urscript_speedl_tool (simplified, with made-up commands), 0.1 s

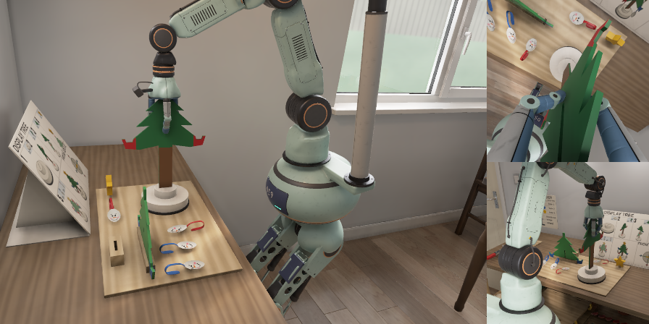R -200 338 1018, 4 100 -4, -37 5 93, 1, tips 0 -12 146, 5 4 146, -5 4 145. Base. Camera 1372, 4 39 92, 100 -9 0

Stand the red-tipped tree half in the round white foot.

speedl(in_tool([0.002, 0.021, 0.003, 0.00, 0.00, 0.00]), a=5)
rq_move(224)
set_thumb([0.000, 0.000, 0.000])
set_index([0.000, 0.000, 0.000])
set_middle([0.000, 0.000, 0.000])
set_base([0.000, 0.000, 0.00])
